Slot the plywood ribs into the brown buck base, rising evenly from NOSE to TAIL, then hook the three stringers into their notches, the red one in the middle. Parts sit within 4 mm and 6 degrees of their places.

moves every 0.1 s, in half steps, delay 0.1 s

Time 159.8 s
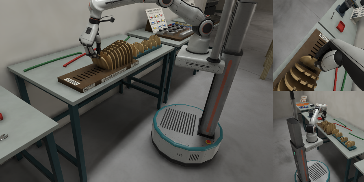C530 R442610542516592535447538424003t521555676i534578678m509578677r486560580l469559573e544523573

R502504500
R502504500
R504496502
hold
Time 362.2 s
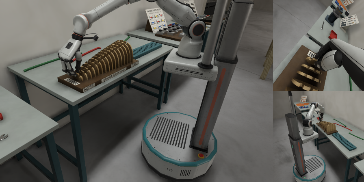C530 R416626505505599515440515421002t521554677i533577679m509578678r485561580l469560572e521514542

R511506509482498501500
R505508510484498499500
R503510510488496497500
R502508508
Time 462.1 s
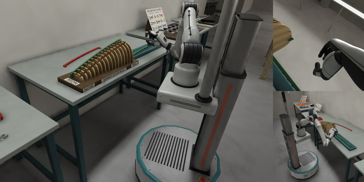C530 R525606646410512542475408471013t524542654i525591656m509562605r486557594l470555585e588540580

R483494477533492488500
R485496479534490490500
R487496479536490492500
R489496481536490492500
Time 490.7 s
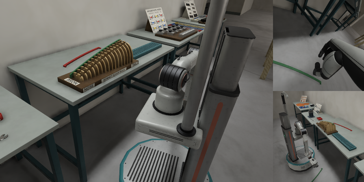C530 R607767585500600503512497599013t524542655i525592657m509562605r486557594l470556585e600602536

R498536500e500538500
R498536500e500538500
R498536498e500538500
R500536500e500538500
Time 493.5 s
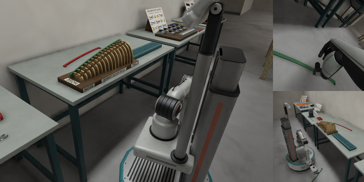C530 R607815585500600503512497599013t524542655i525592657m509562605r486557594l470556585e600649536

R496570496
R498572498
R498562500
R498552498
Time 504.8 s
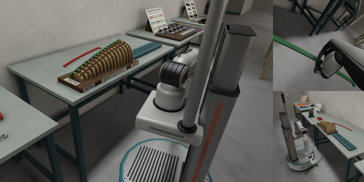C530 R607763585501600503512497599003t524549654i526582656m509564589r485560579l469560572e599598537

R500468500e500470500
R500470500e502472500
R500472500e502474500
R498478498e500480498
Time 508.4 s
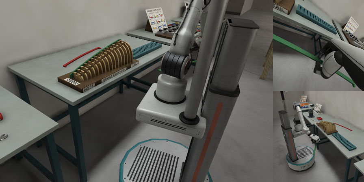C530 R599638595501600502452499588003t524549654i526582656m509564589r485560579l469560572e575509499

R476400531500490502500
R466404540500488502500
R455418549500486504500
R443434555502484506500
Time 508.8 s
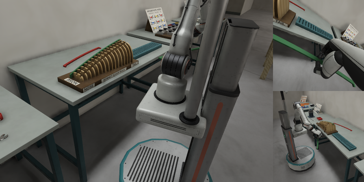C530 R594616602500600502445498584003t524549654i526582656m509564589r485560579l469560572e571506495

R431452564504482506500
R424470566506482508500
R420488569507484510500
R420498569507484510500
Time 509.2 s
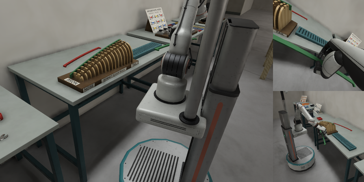C530 R579605616496600504435494576003t525549654i526582656m509564589r485560579l469560572e569509501

R420504569506484508500
R418506569509484510500
R420506567509484510500
R420506569509484510500
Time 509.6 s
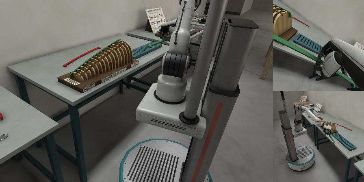C530 R559606633489599507425487565003t525549654i526582656m509564589r485560579l469560572e567519517

R420506569507484510500
R420506567507486510500
R423506564508486508500
R431506560508486508500
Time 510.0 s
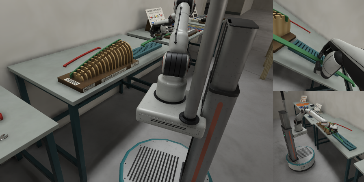C530 R543607646483598508419481556003t525549654i526582656m509564589r485560579l469560572e564528527

R439506553509488512500
R450508543509490514500
R467506526511494517500
R485508513511498519500
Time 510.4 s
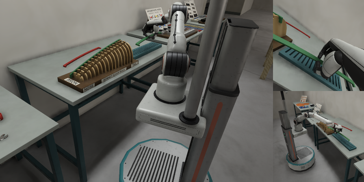C530 R529609658475596511416473547003t525549654i526582656m509564589r485560579l469560572e562542538

R500508502511500523500
R508510494513500525500
R509512489514500529500
R511512487514500531500
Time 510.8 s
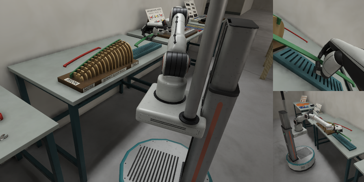C530 R526611659460590518420456542003t525549654i526582656m509564589r485560579l469560572e564544538

R511518487514500533500
R511518487514500535500
R509520487514498535500
R509522487514498533500
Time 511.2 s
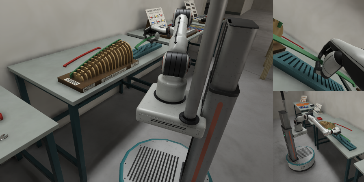C530 R528613658440575528434434536003t525549654i526582656m509564589r485561579l469560572e569547539

R507522488514500535500
R503522488514498535500
R503524490514498533500
R502520492514498531500
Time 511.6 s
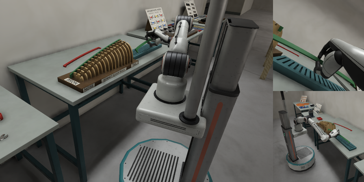C530 R529616656424554535453416528003t525549654i526582656m509564589r485561579l469560572e573557542

R501520490512498529500
R502520492512498527500
R500516492509498524500
R498514492509498520500
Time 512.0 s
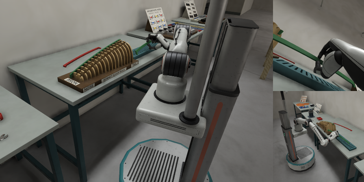C530 R529619655415533540472406519003t525549654i526582656m509564589r485561579l469560572e574570546

R498514494507498516500
R498516496505498514500
R498514496t500514493r500501500
R500514498
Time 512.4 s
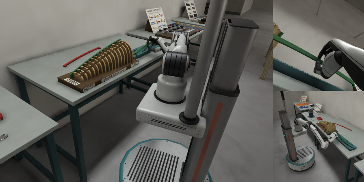C530 R529622654411521541484402514003t525549654i526582656m509564589r485561579l469560572e574580547

R500508498500500502500
R500504498
hold
hold
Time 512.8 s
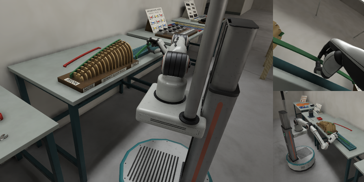C530 R529624654411519541485402513003t524549654i526582656m509564589r486561579l469560572e573583548

hold
hold
hold
R498498496
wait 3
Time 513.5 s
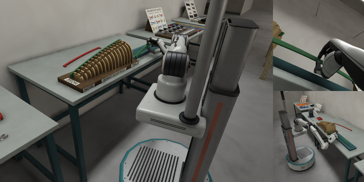C530 R529625654411519541485402513003t524549654i526582656m509564589r486561579l469560572e573583548

R500500496
R498506496498502502500
R496508496496504502500
R496508496496504502500
R498506496
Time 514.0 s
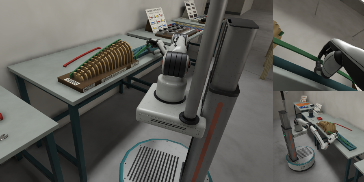C530 R528627653411519542487402516003t523549654i526582656m509564589r486561579l469560572e573582548

R498508496498502502500
R498508496
R498506498500500500500
R498506498
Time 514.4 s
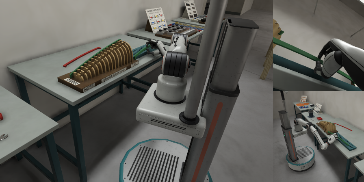C530 R528628653411518543488402517003t523549654i526582656m509564589r486561579l469560572e573583548

R500504498
R500504498
R500502498
R500502498
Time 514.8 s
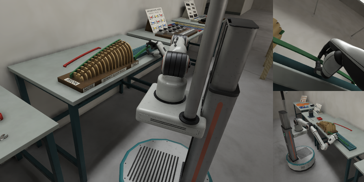C530 R528630653411518543488402517003t524549654i526582656m509564589r486561579l469560572e573584548

R500504498
hold
R500498498
hold
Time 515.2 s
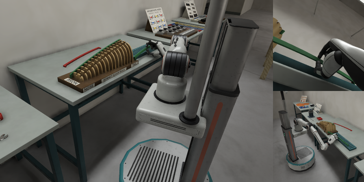C530 R528630653411518543488402517002t524550654i526583656m509564589r486561579l469560572e573585548

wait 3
Rt502513494
Rt502511495i502488494
Rt502508497i502491496
R498500498t501506497i501492496
Rt501505498i501494497
R500500498t501504498
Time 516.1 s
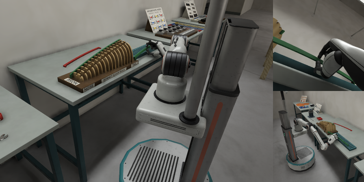C530 R528630653411518543488402517003t524549654i526582657m509564589r486561579l469560572e573585548

R502500496t501504499i501495498
R504500496t501503499
R504500496
R504500496i501495498
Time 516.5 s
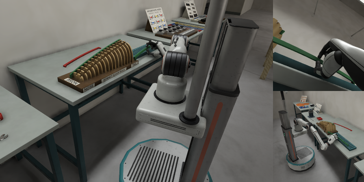C530 R529630653411518543488402517003t524549654i526583657m509564589r486561579l469560572e573584548

R504500496
R504500496t500502499i501496498m500500501l501500501
R504500496r500500501
hold
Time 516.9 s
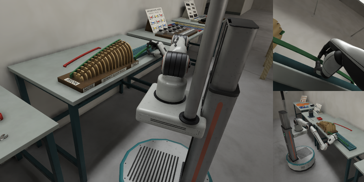C530 R530630652411518543488402517003t524549654i526583657m509564589r486561579l469560572e574584547

hold
Rm500499501l500499501
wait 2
R500500496t500501500i500497499
R502500496t500501500i500499500
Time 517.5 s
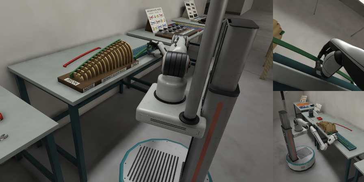C530 R530630652411518543488402517002t524549654i526583657m509563591r486561581l469559573e574584547

Rt500499500i500501500
R502500498t500498500i500502500
R504500496t500497500i500503500
R508498494t500496500i500503500
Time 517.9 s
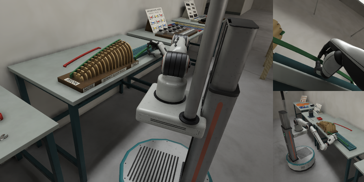C530 R530630652411518543488402517004t524549654i526584657m509563591r486561581l469559573e574584547

R512498493t500498500i500503500
R518496491m500499505r500498503l501499502
R525492485t500498500i499503499m500500508r500497505l500499502
R533484480m500500509r500495506l501498507
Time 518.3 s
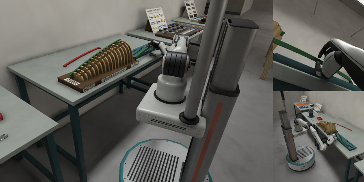C530 R534630650411518543488402517008t524546654i526588657m509562593r486560582l469558575e576582547

R531466482t500498501m500500508r500498509l501499505
R525444487m500499506l501500505
R514422491m500499504r500501505l500500502
R506406496m500500503l500500502
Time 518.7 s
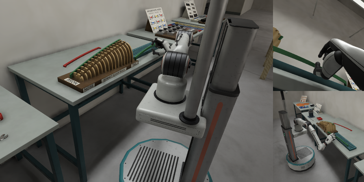C530 R540623647412518543488402517011t524543655i525590656m509562603r486556591l469557580e579575545

R500396498r500500502l500500502
R500394498l501500502
R500400498
R498412498l501499501
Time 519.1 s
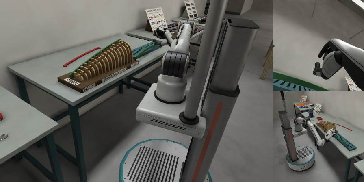C530 R541601647412518543488402517011t524543655i525590656m509562605r486557594l469557583e578558541

R498430498
R498446498l500499501
R500470498
hold
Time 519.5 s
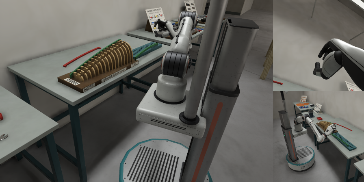C530 R541585647411519543488402517011t524543655i525590656m509562605r486557594l470556584e577548537

hold
R498498498
hold
hold
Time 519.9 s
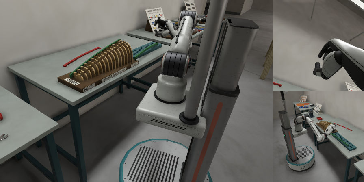C530 R541584647411518543488402517011t524543655i525590656m509562605r486557594l469555584e577547537

B500497500
B500489500
B501477500
B502465500
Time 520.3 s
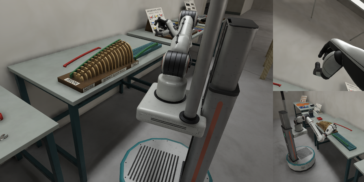C530 R542584651412518543488402517011t524543655i525590656m509562605r486557594l469555584e579547542

B502455500
B502448500
B502442500
B502437499
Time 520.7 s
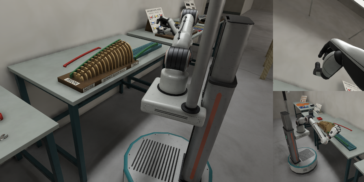C530 R548584669411518543488402517011t524543655i525590656m509562605r486557594l469555584e583548557

B503436499
B503438500
B503440500
B502446500
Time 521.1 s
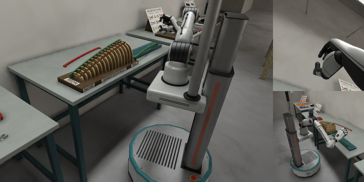C530 R557584696411518543488402517011t524543655i525590656m509562605r486557594l469555584e592547583

B502454500
B501464500
B501474500
B501486500
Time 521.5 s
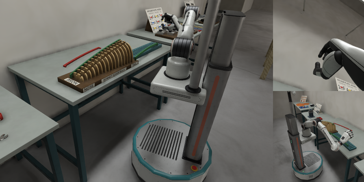C530 R564584715411518543488402517011t524543655i525590656m509562605r486557594l469555584e600547605

hold
hold
hold
hold
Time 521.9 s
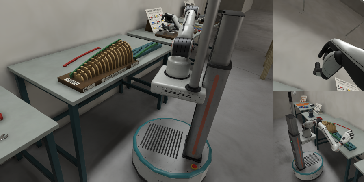C530 R564584716411518543488402517011t524543655i525590656m509562605r486557594l469555584e600547606

hold
hold
R498496498
R496494498
R496492500498502500500
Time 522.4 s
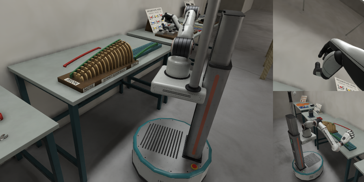C530 R564584716411518543488402517011t524543655i525590656m509562605r486557594l469555584e600547606

R496490502496502500500
R494490500496502498500
R494490502496504498500
R492486502494504500500
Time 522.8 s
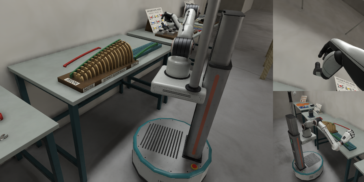C530 R563582717412520544488403520011t524543655i525590656m509562605r486557594l469555584e599545605

R492486502494504500500
R490486503494506498500
R490484503492506498500
R488484503492506496500
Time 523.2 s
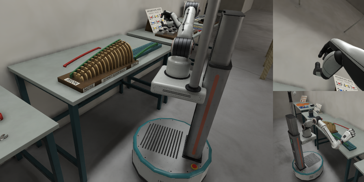C530 R561580718414522546489404525011t524543655i525590656m509562605r486557594l469555584e598541603

R488484503492506496500
R488484501490508497500
R488484501490508497500
R486484499490508497500
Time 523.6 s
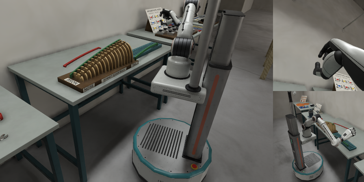C530 R559577719417527548488406533011t524543655i525590656m509562605r486557594l469555584e595535600

R486488497488510495500
R486490497488510493500
R486492495488510493500
R486494493486512493500
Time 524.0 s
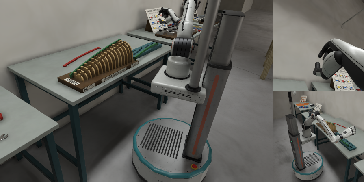C530 R556575719421535551488410542011t524543655i525590656m509562605r486557594l469555585e592527594

R487494491486512493500
R487498491483512491500
R489502491481514491500
R490504493481516491500
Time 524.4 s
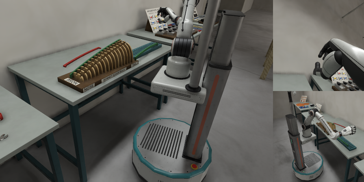C530 R554576718428545552487417554011t524543655i525590656m509562605r486557594l469555585e588519587

R492508494479516491500
R496510498478516493500
R500510502478518495500
R500510506478520497500
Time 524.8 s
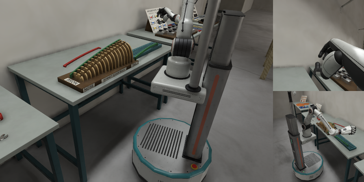C530 R553579717436557552491427568011t524543655i525590656m509562605r486557594l469555585e585513579

R503512510478520497500
R505512514478522499500
R507512518478524503500
R509512520478526505500
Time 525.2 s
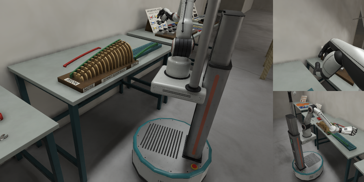C530 R555583720444566551503441580011t524543655i525590656m509562605r486557594l469555585e581510575

R509512522478526505500
R509510520478528505500
R509508518478530505500
R511508513478530507500
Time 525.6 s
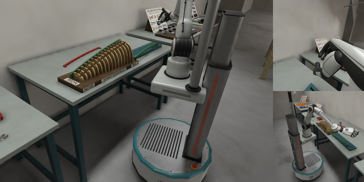C530 R557587725450572549523456587011t524543655i525590656m509562605r486557594l469555585e579509574

R511510509478530507500
R512510507480532507500
R510508503480532507500
R510506499480532507500
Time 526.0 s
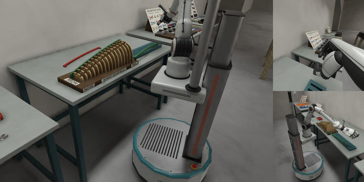C530 R560590727457576548545473585011t524543655i525590656m509562605r486557594l469555585e576508573

R510504495482532507500
R509506489482532507500
R509504485482534507500
R507502482482534507500
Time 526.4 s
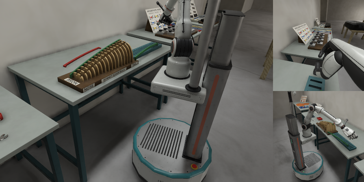C530 R563592725463580546566488574011t524543655i525590656m509562605r486557594l469555585e573508573

R505504476482534507500
R504502472484534507500
R502502468484534507500
R500500464484534507500
